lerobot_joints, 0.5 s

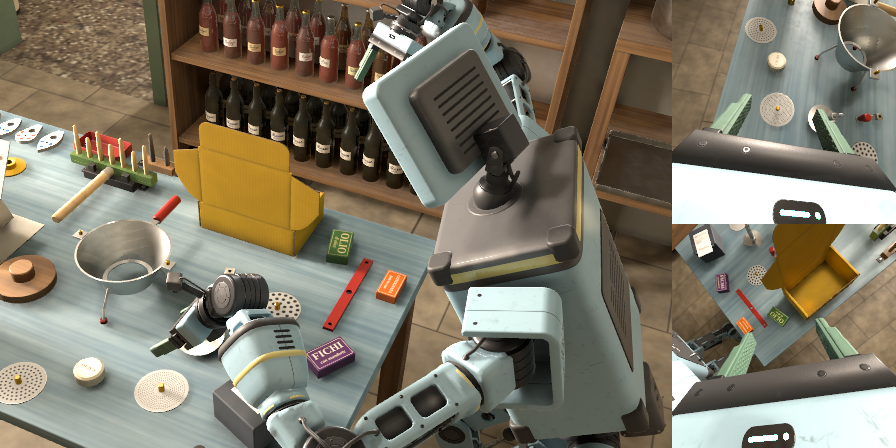R joints -26 100 101 107 -58 97 -13, 414 -369 386, 34 45 -83, 80 -61 -1, 84. L joints 105 53 -62 107 -121 75 41, 633 269 194, 67 -12 -74, -17 -99 1, 86. Torso joints 369. Base. Camera 166 1168 1265, 15 -76 -64, -97 -24 5
{"right_j1.pos": -26.5, "right_j2.pos": 100.4, "right_j3.pos": 100.8, "right_j4.pos": 106.5, "right_j5.pos": -57.8, "right_j6.pos": 96.6, "right_j7.pos": -13.0, "right_grip.pos": 76, "left_j1.pos": 104.8, "left_j2.pos": 53.5, "left_j3.pos": -62.2, "left_j4.pos": 107.3, "left_j5.pos": -121.4, "left_j6.pos": 74.6, "left_j7.pos": 40.9, "left_grip.pos": 78, "t1.pos": 369.4, "forward.pos": 0.0, "left.pos": 0.0, "turn_left.pos": 0.0}

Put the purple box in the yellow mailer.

{"right_j1.pos": -20.5, "right_j2.pos": 99.2, "right_j3.pos": 94.7, "right_j4.pos": 106.8, "right_j5.pos": -58.0, "right_j6.pos": 95.7, "right_j7.pos": -12.1, "right_grip.pos": 76, "left_j1.pos": 104.7, "left_j2.pos": 53.5, "left_j3.pos": -62.2, "left_j4.pos": 107.3, "left_j5.pos": -121.4, "left_j6.pos": 74.5, "left_j7.pos": 40.9, "left_grip.pos": 78, "t1.pos": 369.8, "forward.pos": 0.0, "left.pos": 0.0, "turn_left.pos": 0.0}
